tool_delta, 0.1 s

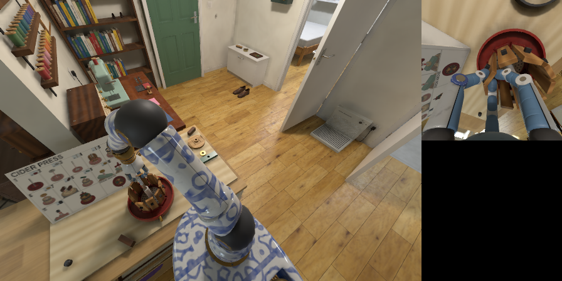R -343 687 373, -5 100 3, 56 5 -83, 10, tips 0 -13 147, 10 8 146, -10 8 146. Base. Camera 855, 0 75 66, 100 0 0

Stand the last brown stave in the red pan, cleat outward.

R500502506498499500490t500514492i498491497m503491497 B500500500
